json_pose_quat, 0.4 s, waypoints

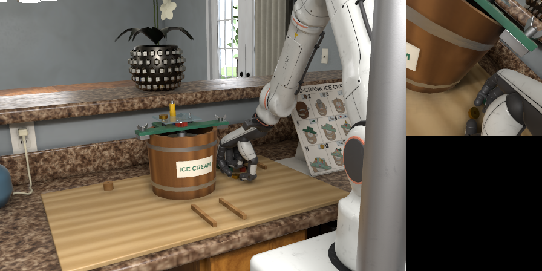R 656 -72 9, 1 0 -100, 95 30 1, 18, tips 24 38 154, 25 94 155, 9 62 105, -14 57 94, -30 55 84. Base. Camera -346 516 430, 88 -42 -24, -44 -90 -3
{"arm": {"position": [0.656, -0.072, 0.009], "rotation": [0.003, 0.590, 0.807, 0.004], "gripper": 0.018, "thumb": [0.024, 0.038, 0.154], "index": [0.025, 0.094, 0.155], "middle": [0.009, 0.062, 0.105], "ring": [-0.014, 0.057, 0.094], "little": [-0.030, 0.055, 0.084]}, "base": [0.000, 0.000, 0.000]}

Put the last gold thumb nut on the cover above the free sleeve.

{"arm": {"position": [0.655, -0.072, 0.010], "rotation": [0.002, 0.590, 0.808, 0.002], "gripper": 0.011, "thumb": [0.024, 0.044, 0.155], "index": [0.025, 0.090, 0.156], "little": [-0.030, 0.056, 0.084]}}
